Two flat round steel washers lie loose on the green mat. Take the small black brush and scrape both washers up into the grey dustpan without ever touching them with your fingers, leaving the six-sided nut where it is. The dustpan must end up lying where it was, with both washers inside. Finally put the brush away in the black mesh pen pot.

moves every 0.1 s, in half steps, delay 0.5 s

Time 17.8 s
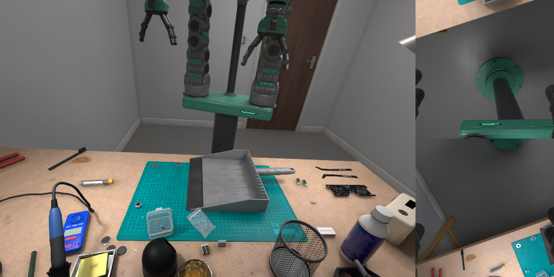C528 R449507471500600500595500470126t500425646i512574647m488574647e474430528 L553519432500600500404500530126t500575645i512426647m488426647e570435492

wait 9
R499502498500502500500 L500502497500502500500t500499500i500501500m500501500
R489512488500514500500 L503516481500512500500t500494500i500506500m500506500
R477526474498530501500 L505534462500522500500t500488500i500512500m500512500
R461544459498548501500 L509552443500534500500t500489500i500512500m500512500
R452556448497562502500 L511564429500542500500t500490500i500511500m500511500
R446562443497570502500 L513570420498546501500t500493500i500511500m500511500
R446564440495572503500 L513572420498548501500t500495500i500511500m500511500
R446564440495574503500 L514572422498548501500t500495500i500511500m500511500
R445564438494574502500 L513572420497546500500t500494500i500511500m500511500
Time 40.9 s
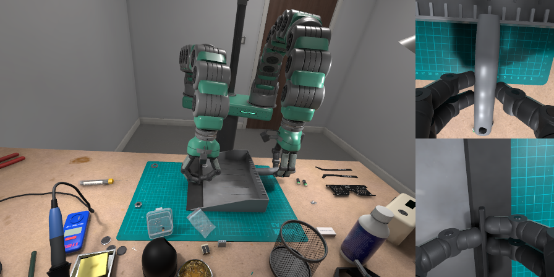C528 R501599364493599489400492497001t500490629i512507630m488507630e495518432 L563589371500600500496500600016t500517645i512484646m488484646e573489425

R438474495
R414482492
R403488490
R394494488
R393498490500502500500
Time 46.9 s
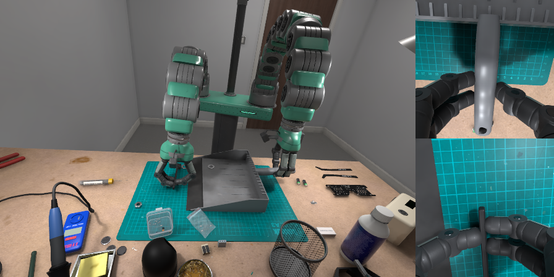C528 R482601360492599490400492497001t500490629i512507630m488507630e488521429 L563589371500600500496500600016t500517645i512484646m488484646e573489425

R520486501
R521490502
R521494502
R521498502
R520500501
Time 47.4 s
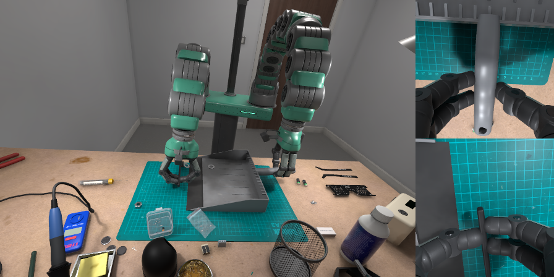C528 R486598360492599489400492497000t500490628i512507630m488508630e490519429 L563589371500600500496500600016t500517645i512484646m488484646e573489425

R516500501
R497496500
R477494499
R463502499
R460510499
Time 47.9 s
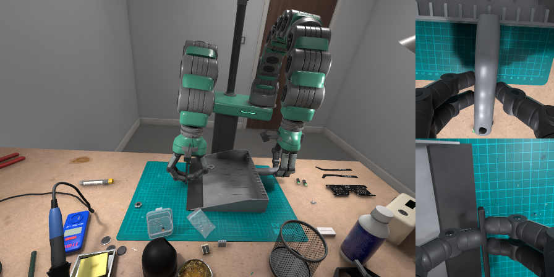C528 R492596360492599490400492497000t500490628i512507630m488507630e493518430 L563589371500600500496500600016t500517645i512484646m488484646e573489425

R464514498
R474514498
R486510500
hold
Rt500515491i500486491m500486492
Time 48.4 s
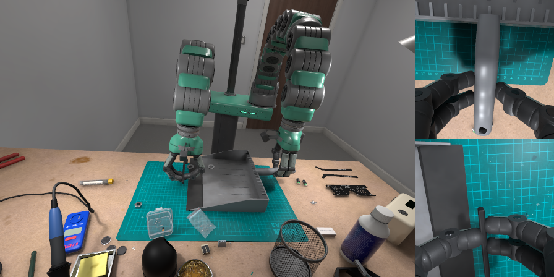C528 R489595360492599490400492497000t500490628i512507630m488507630e492518430 L563589371500600500496500600016t500517645i512484646m488484646e573489425

hold
R503500500
R510506500500504500500
R520510501500506500500
R526512502
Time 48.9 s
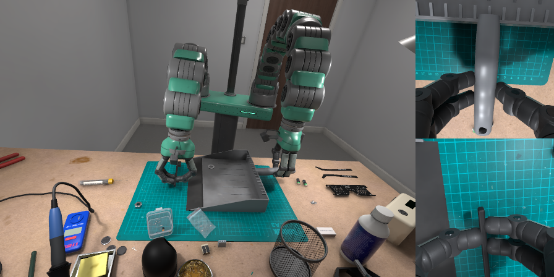C528 R483598360492599490400492497000t500490628i512507630m488507630e488520429 L563589371500600500496500600016t500517645i512484646m488484646e573489425

R526508502
R532502500
R539496500
R544494501
R546494502
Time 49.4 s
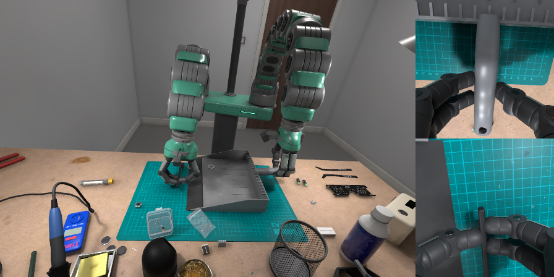C528 R485599360492599490400492499000t500490629i512507630m488507630e490520429 L563589371500600500496500600016t500517645i512484646m488484646e573489425

R548496503
R548500503
R548502503499500498500
R546500502
R537490501
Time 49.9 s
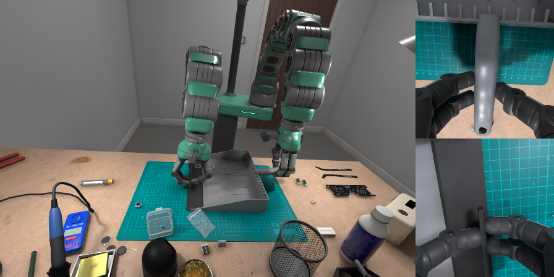C528 R494600360492599490400492499000t500490629i512507630m488507630e496520430 L563589371500600500496500600016t500517645i512484646m488484646e573489425

R526476502497500500500
R507460503496500501500
R497450502494500499500
R493450500
R493460500497500500500
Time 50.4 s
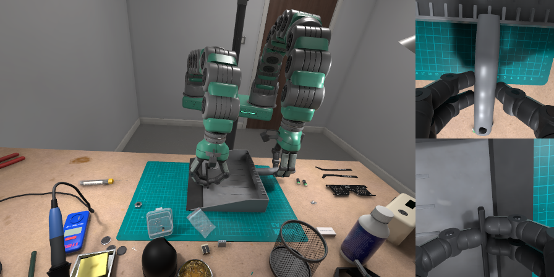C528 R508599361493599489400493499000t500490629i512507630m488507630e504520430 L563589371500600500496500600016t500517645i512484646m488484646e573489425

R494476499
hold
hold
hold
R504478495494500499500 Lt500479491i500518492m500518492
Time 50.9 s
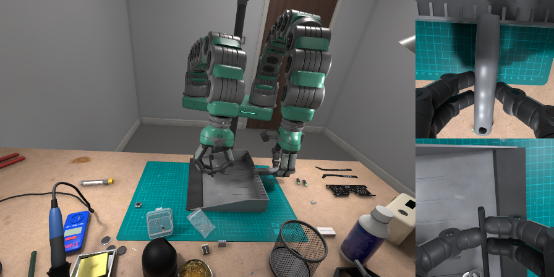C528 R510589361493599486400493499000t500490629i512507630m488507630e505512433 L563589371500600500496500600016t500517645i512484646m488484646e573489425

R509454489491498497500 Lt500493498i500506498m500506498
R515430480485498496500m500486490 Lt500501500i500499500m500499500
R519418475482496495500 Li500499500m500499500
R522410472479496495500 Lt500501500i500498500m500498500
R523408470478496493500 L500496500t500502500i500498500m500498500
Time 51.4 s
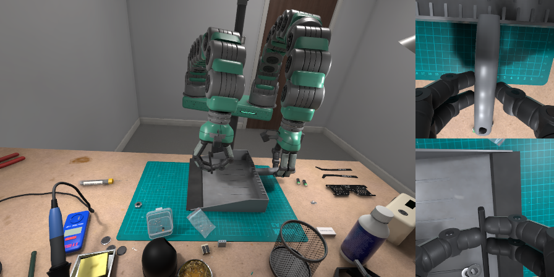C528 R509586361493599485400493499000t500490629i512507630m488507630e505510434 L563589371500600500496500600016t500517645i512484646m488484646e573489425

R525408466475494493500e495462518 L500478500t500505500i500494500m500494500
R527414462473494492500 L500454500t500512500i500489500m500489500
R536428453465494492500 L502436503t500512500i500488500m500488500
R545444442457492491500 L508432514502498499500
R549470434452490490500 L515440536502496499500
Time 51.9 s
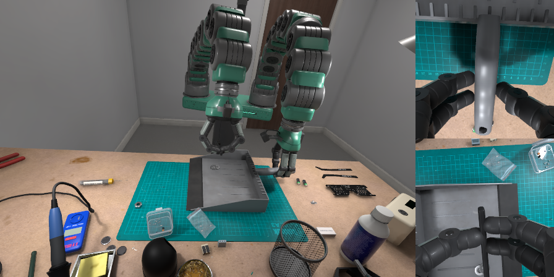C528 R514565354498595469400497498000t500490629i512507630m488507630e505499438 L563589371500600500496500600021t500520646i512482647m488482647e573489425

R552486427446490489500 L524454559500496500500
R556504427443492488500 L536470582500494500500
R554512428443492488500 L543480600502492499500
R552516432444492490500 L543486600502490499500
R547522435448494492500 L541486593503492500500
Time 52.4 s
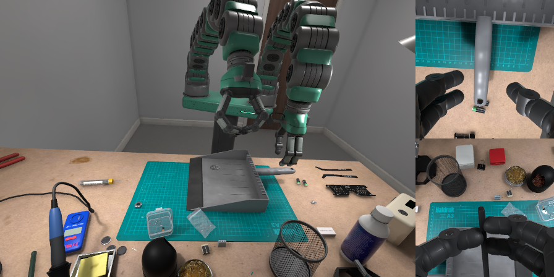C528 R522547343506584446400502492000t500490629i512507630m488507630e506490443 L564577372500600500495500600045t500532646i512470647m488470647e574481429

R546522444454494493500 L538488583503492500500
R540516453461496493500 L533490575503494500500
R531514457465498495500 L529490570503494500500
R529514461468498496500 L533490575502494499500
R525506466472498495500 L539490590502492499500
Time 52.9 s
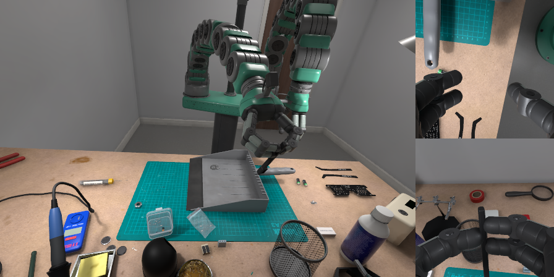C528 R537545320518545412402505482000t500490629i512507630m488507630e511498442 L574569396500600499488501599048t500533646i512468647m488468647e583465447

R520504476479498498500 L544486601501490502500
L545488603503490500500
R503502498 L538488586502492499500e534480574
L528490561e526486555
L517496539503498500500
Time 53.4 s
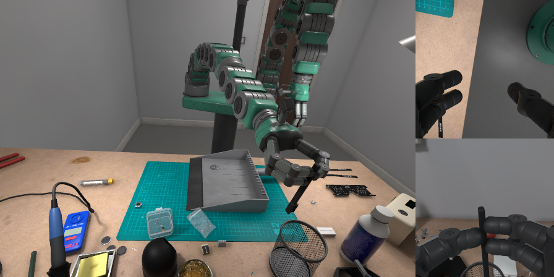C528 R547547308523514404403503478000t500490629i512507630m488507630e517519435 L583566417500600499482501598048t500533646i512468647m488468647e591457464

R500500500 L507498517
hold
hold
hold
R503516493
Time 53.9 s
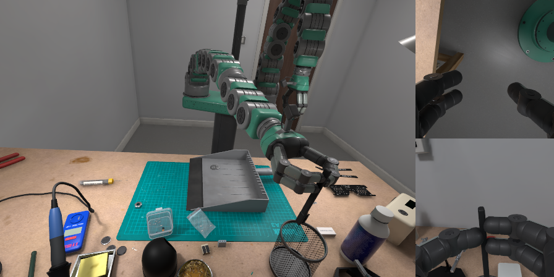C528 R549548306523508403403502477000t500490629i512507630m488507630e519528433 L593563439500600499476501597048t500533646i512468647m488468647e600450485

R506532488502500499500
R505550489506500501500
R504558495508500501500
R502562496509500503500
R500560497509500503500
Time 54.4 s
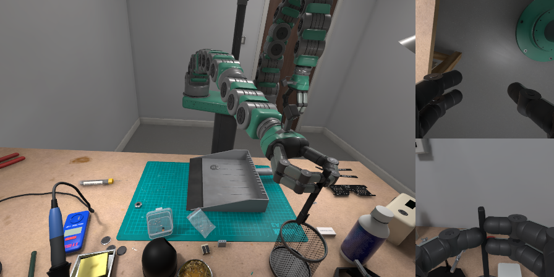C528 R549548306523508403403502477000t500490629i512507630m488507630e519528433 L593563441500600500475500597048t500533646i512468647m488468647e601450486

R500552497511500502500
R502546499511500502500
R502540499509500503500
R499532498508500501500
R499518498
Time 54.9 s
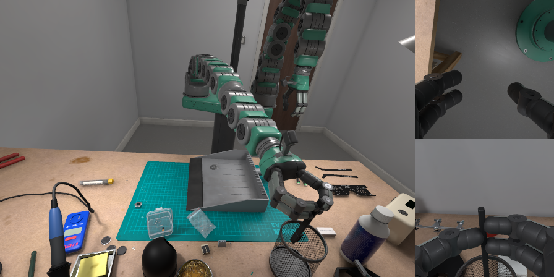C528 R550561303523513404403502477000t500490629i512507630m488507630e520538431 L593563441500600500475500597048t500533646i512468647m488468647e601450486

hold
R500500500501500502500
hold
Rt500512493i500489494m500489493
Rt500504498i500496498m500496498
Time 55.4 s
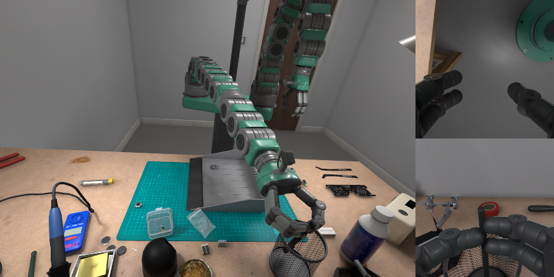C528 R550573303523523405403503477000t500490629i512507630m488507630e520546430 L593563441500600500475500597048t500533646i512468647m488468647e601450486

Rt500499500i500501500m500501500
Rt500499500
Rt500499499i500502499m500501499
Rt500498499i500502499m500502499
Rt500494500i500506500m500507500
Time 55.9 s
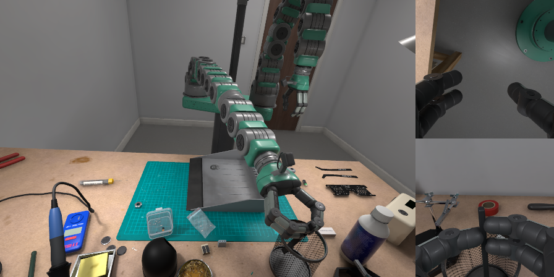C528 R550574303523523405403502477000t500490629i512507630m488507630e519547429 L593563441500600500475500597048t500533646i512468647m488468647e601450486

Rt500487501i500512500m500513500
Rt500490500i500512500m500512500
Rt500494500i500509500m500508500
hold
hold
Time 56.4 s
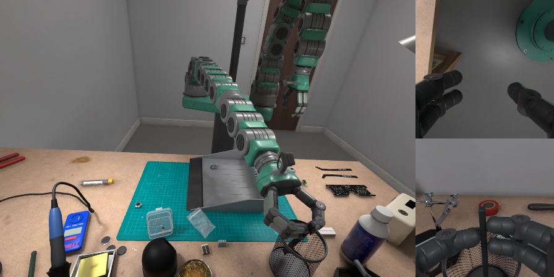C528 R550573303523523405403502477006t500487629i512510630m488510630e519547429 L593563441500600500475500597048t500533646i512468647m488468647e601450486

hold
hold
R501498502
R498484511
R495468521
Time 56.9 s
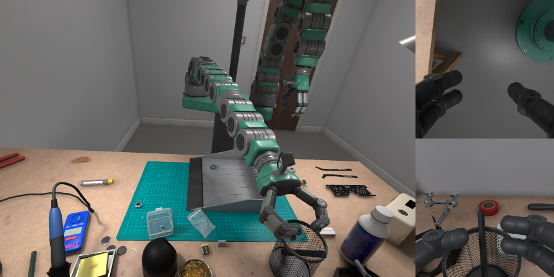C528 R550573303523523405403502477030t500476629i512523630m488523630e519547429 L593563441500600500475500597048t500533646i512468647m488468647e601450486

R493456532
R491454540
R489450547
R487446555
R486438564
R483436570
R485440562
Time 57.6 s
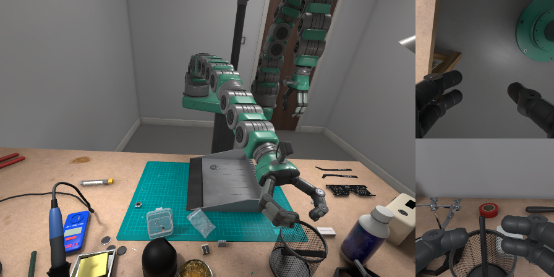C528 R549567307523523405403502477030t500476629i512523630m488523630e519534432 L593563441500600500475500597048t500533646i512468647m488468647e601450486

R489454547
R494474526
hold
hold
hold
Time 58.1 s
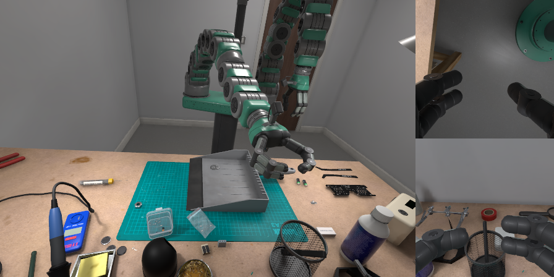C528 R545553323523523405403502477030t500476629i512523630m488523630e517507444 L593563441500600500475500597048t500533646i512468647m488468647e601450486

hold
hold
hold
hold
hold
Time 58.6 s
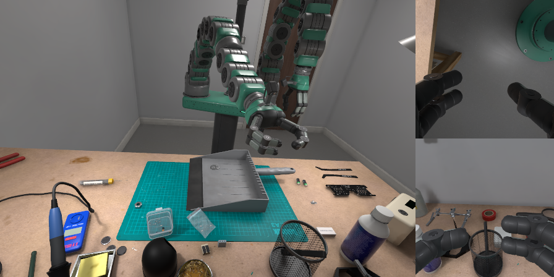C528 R544546330523523405403502477030t500476629i512523630m488523630e515499449 L593563441500600500475500597048t500533646i512468647m488468647e601450486

hold
hold
hold
hold
hold
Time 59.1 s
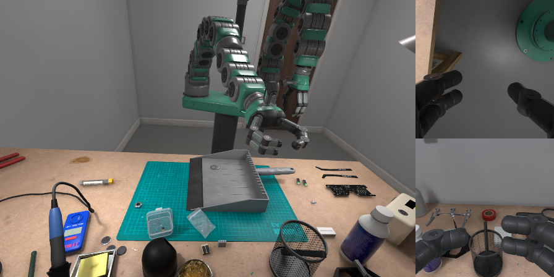C528 R544546330523523405403502477030t500476629i512523630m488523630e515499449 L593563441500600500475500597048t500533646i512468647m488468647e601450486

hold
hold
hold
hold
hold
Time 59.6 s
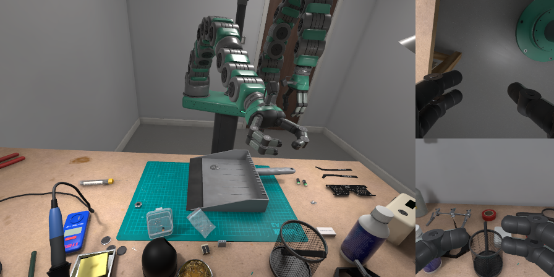C528 R544546330523523405403502477030t500476629i512523630m488523630e515499449 L593563441500600500475500597048t500533646i512468647m488468647e601450486

done
